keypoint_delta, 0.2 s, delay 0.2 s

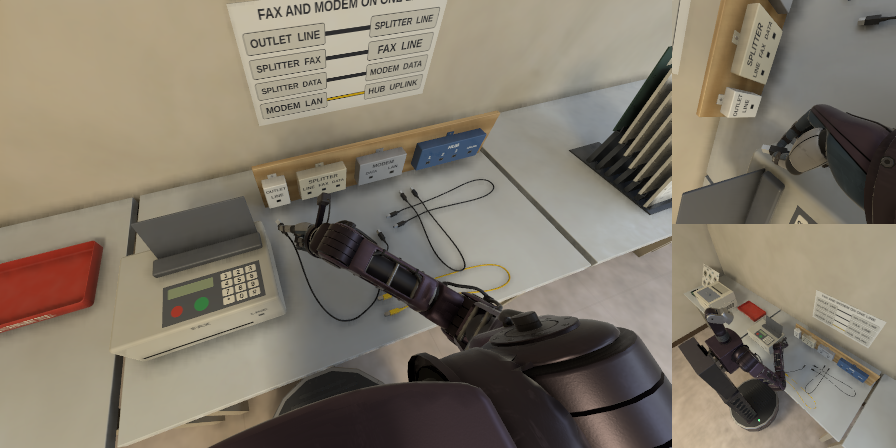R -116 508 341, -92 24 32, 38 80 47, 0, tips 12 31 104, 13 48 105, 6 38 53, -9 36 47, -18 35 43. Base. Head -19 55. Camera 655, 0 82 57, 100 0 0

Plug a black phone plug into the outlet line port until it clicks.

R495538512505463522499468514t503516494i503484493m500500500r500500500l500500500 B500500500
